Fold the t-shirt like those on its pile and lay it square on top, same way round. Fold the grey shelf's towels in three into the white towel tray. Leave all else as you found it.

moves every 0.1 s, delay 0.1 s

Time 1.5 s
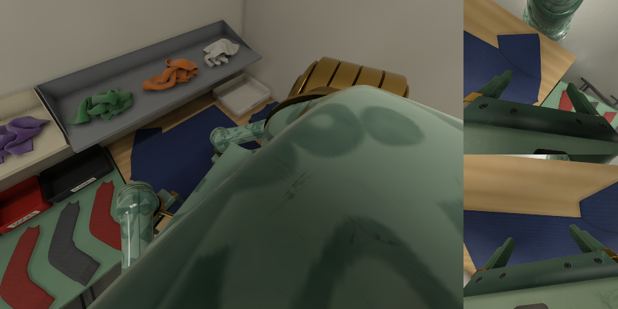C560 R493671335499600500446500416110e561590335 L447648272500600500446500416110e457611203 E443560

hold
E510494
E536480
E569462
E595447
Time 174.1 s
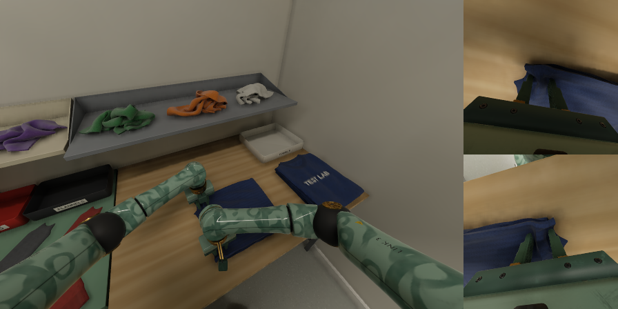C540 R491658304501600502412502452031e560588294 L469659349502600502588497547030e427592289 E500540

R501505499500501500490 L498504499499500501490
R501504499500501500490 L498504499499500501490
R501505500499500500490 L498503499499500500492
R501505500499500499492 L498503499500500500493
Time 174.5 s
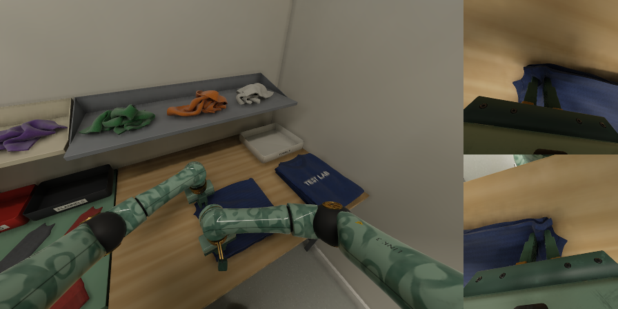C540 R491658304501600501412502453017e560588294 L469659349502600501588498547013e428591289 E500540

R501504500500500499492 L498504499500500501500
R501505499500500500494
R501505499500500500494
R501505500500500500495
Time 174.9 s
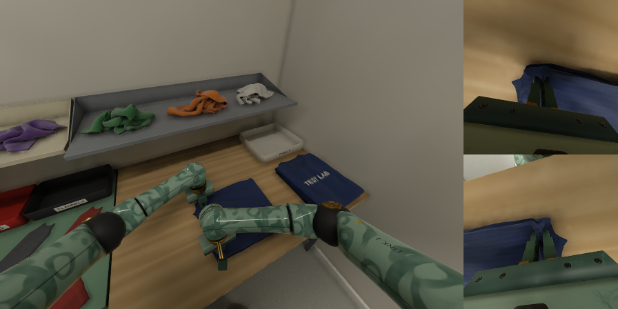C540 R491658304501600501412502453011e560588294 L469659349502600502588497547005e427592289 E500540

R501505500500500499495 L498503499499500500490
R501505499499500499495
hold
R501505500500500500500
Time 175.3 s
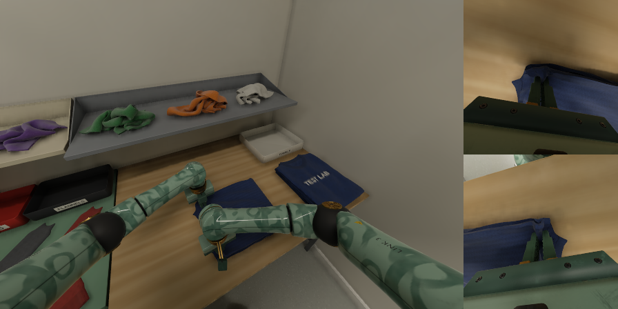C540 R491658304502600501412502452009e560588294 L469659348502600501588497547004e427592289 E500540

hold
hold
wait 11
L498501499500500501540
L498499499500500500540
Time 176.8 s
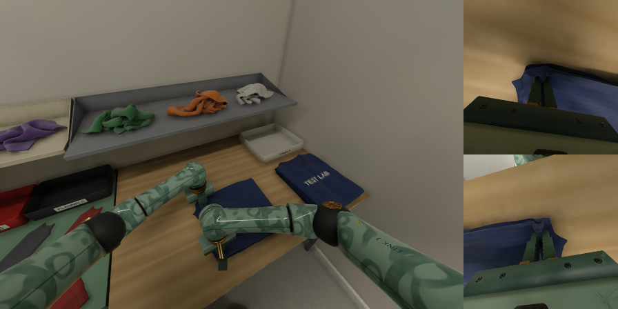C540 R491658304501600501412502452009e560588294 L469659348502600501588497547004e427592289 E500540

L498496500500500499540
L498493500500500499513
L498491500
L498491500501500499500
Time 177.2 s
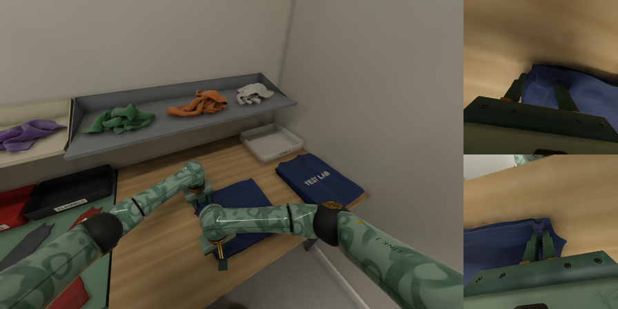C540 R491658304501600501412502452009e560588294 L468657348503600502588497547056e426591289 E500540

L498491501501500498500
L497492501501500498500
L498493501
L498496500500500499500
